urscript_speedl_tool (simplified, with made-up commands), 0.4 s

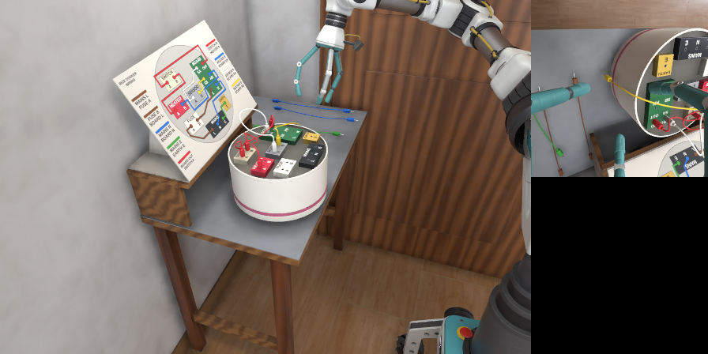R 110 590 1132, -29 90 -32, -76 -42 -49, 88, tips 0 -50 200, 43 25 200, -43 25 200. Base. Camera 1553, -4 61 79, 100 7 0

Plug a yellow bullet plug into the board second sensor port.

speedl(in_tool([-0.021, -0.109, 0.201, -0.29, 0.19, -0.67]), a=5)
rq_move(126)
set_thumb([0.000, 0.000, 0.000])
set_index([0.000, 0.000, 0.000])
set_middle([0.000, 0.000, 0.000])
set_base([0.000, 0.000, 0.000])
